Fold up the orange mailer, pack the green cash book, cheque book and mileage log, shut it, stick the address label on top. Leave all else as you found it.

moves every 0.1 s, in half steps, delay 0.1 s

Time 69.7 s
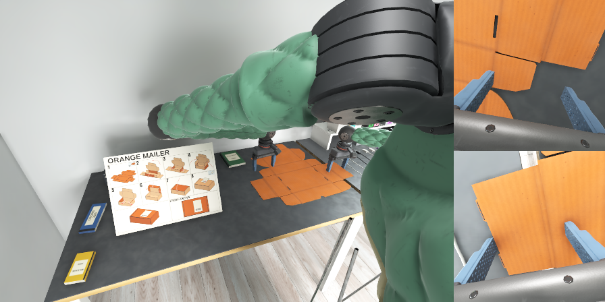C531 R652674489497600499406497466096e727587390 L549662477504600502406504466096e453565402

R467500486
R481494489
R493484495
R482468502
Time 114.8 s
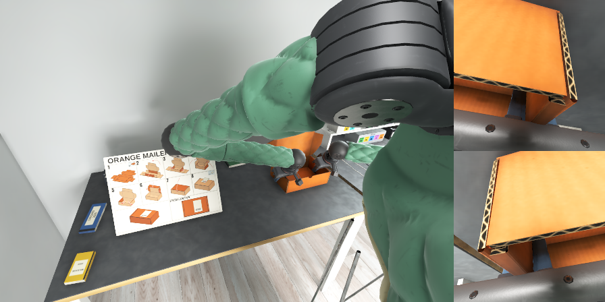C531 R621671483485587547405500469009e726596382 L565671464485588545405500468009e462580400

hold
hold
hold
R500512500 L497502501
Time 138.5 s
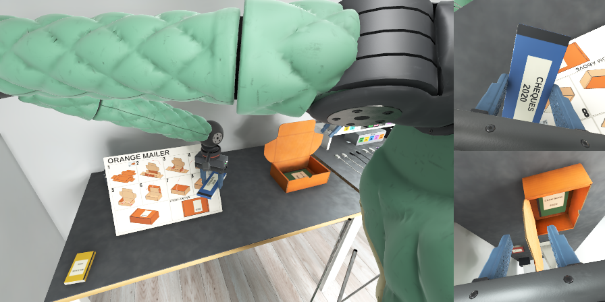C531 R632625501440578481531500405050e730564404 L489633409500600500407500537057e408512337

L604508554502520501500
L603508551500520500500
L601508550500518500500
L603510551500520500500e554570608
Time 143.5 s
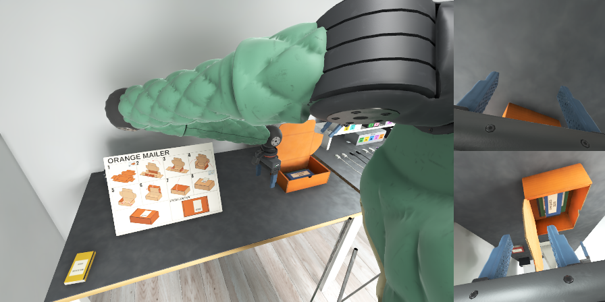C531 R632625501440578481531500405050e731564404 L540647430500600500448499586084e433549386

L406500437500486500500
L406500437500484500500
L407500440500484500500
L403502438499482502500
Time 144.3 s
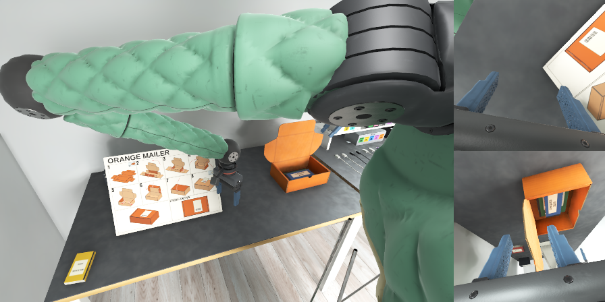C531 R632625501440578481531500405050e730564404 L498649405500600500428500569084e412525349

L406500443500476500500
L403500440500474500500
L403500440499474502500
L404500443499472502500e494448442
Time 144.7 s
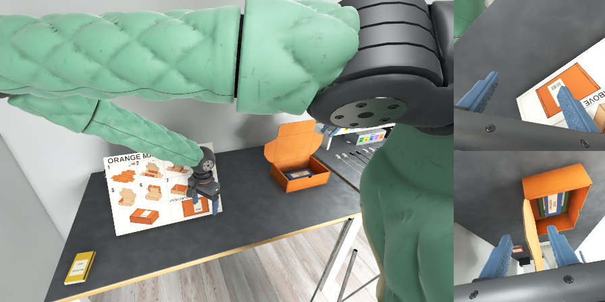C531 R632625501440578481531500405050e730564404 L477649392500600500416500555084e408510333

L403498445500472500500e498454442
L401500444500472500500
L399500445500472500500
L398502447500472500500
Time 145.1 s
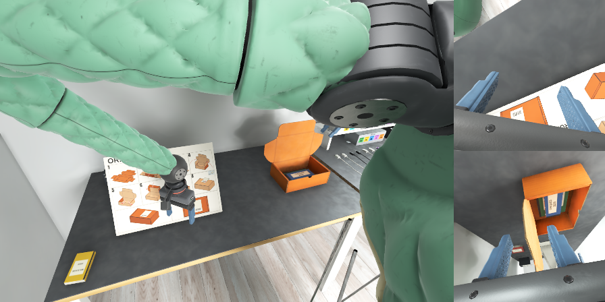C531 R632625501440578481531500405050e730564404 L456650381500600500407500537084e408498319

L399504450500474500500
L402504453500476500500
L397502451499476502500e505478476
L398504453499478502500e503486480
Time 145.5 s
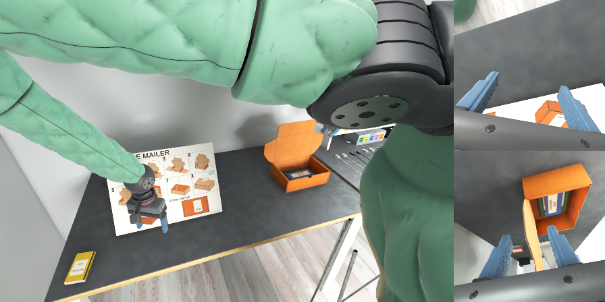C531 R632625501440578481531500405050e730564404 L434651370501600500402501518084e409488311

L396506457502478501500
L398508458500480500500
L394508458499480502500
L396508459499480502500e499506497
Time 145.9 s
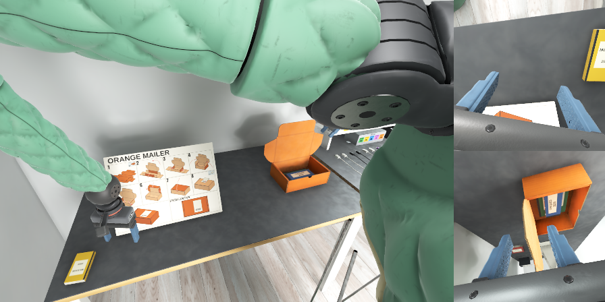C531 R632625501440578481531500405050e730564404 L411653361500600500400500502084e410484308

L398508460500482500500
L395510461502482501500
L403512464502482501500
L422526469499484502500
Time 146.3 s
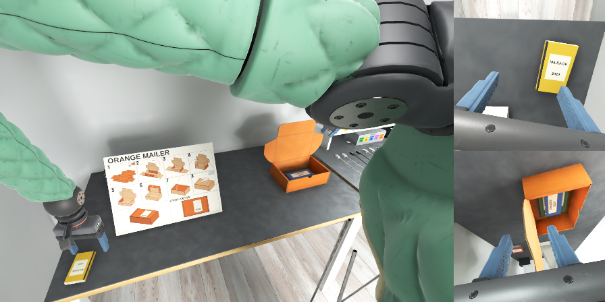C531 R632625501440578481531500405050e730564404 L389656353500600500401500488084e410485306

L461550483
L487550495
L498526499
hold
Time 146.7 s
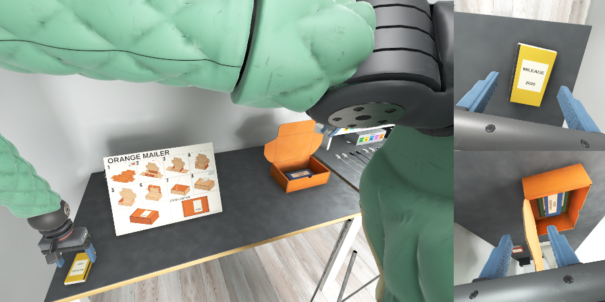C531 R632625501440578481531500405050e730564404 L380666350500600500401500483084e408493309

hold
hold
hold
hold
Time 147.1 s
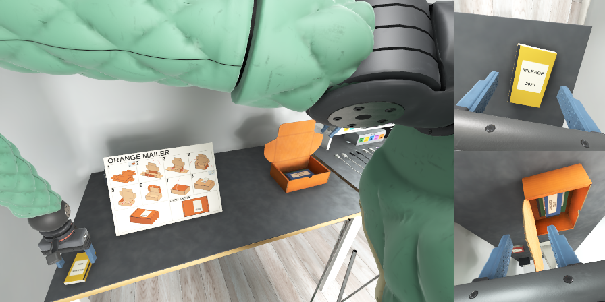C531 R632625501440578481531500405050e730564404 L380665350499600500401499483084e408493310

L502498501
L504498500
hold
hold
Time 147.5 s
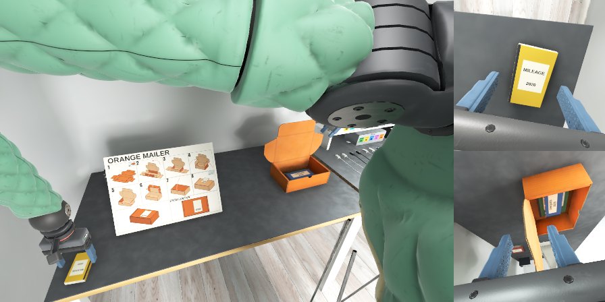C531 R632625501440578481531500405050e730564404 L381666350500600500401500483084e408493310

hold
L499514497500498500486
L496534499
L496536499
L500526500
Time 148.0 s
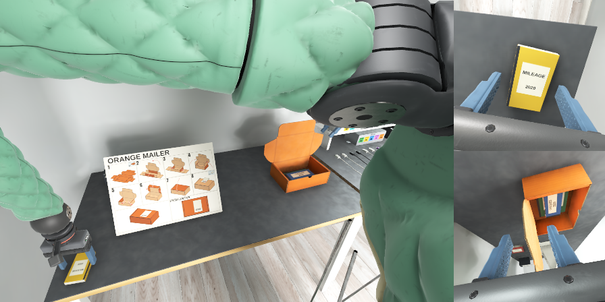C531 R632625501440578481531500405050e730564404 L380669350500600500402500482070e408497312

L500512496
hold
hold
L503496497502500501460
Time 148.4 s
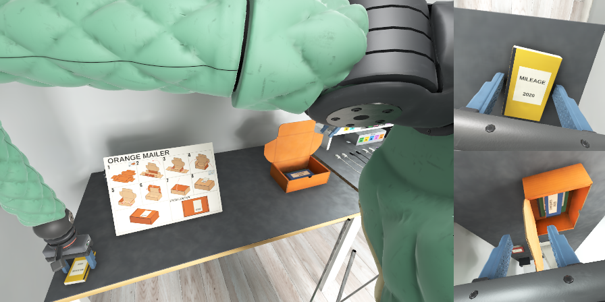C531 R632625501440578481531500405050e730564404 L380673350500600500402500482070e407500315

L503496499500500500460
L503498499500500500460
L501498498500500500460
L501498498500500500490
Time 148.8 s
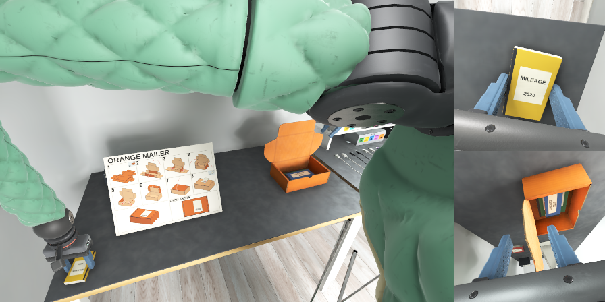C531 R632625501440578481531500405050e730564404 L380673350500600500402500482057e407499315

L501498498500500500490
L503494499500500500490
L503472499
L503446499
L501422496e507456453
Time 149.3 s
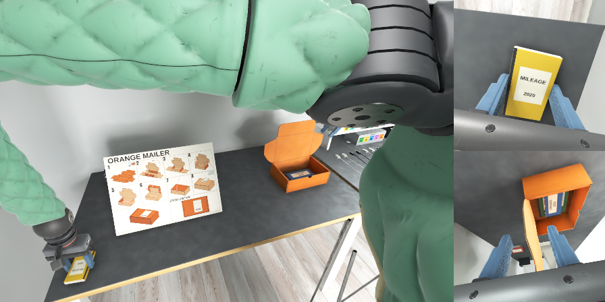C531 R632625501440578481531500405050e730564404 L380673350500600500402500482057e407498313

L503408497
L503404497
L501412498
L500444500
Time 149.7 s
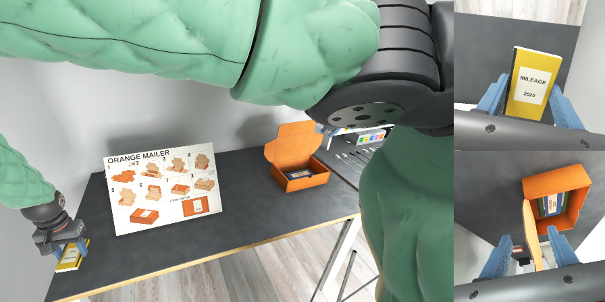C531 R632624501440578481531500405050e730564404 L380654350499600500402499482057e410485302

hold
hold
L501498498
hold
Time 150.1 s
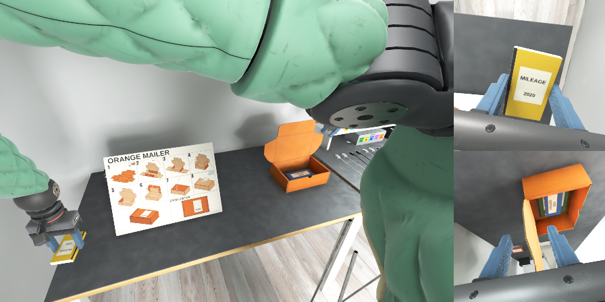C531 R632625501440578481531500405050e730564404 L380647350500600500402500482057e411481298

hold
L504494495
L504494495
hold
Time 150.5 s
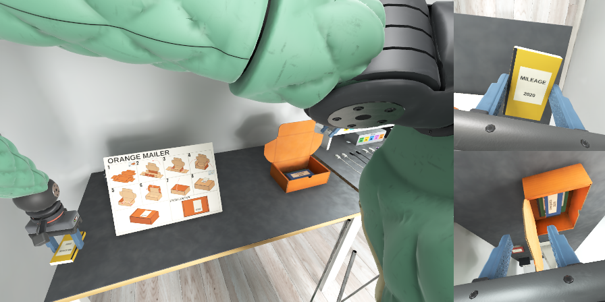C531 R632625501440578481531500405050e730564404 L380647350500600500402500482057e411480298

hold
L542496520500504500500
L583492542500508500500
L600490552500510500500
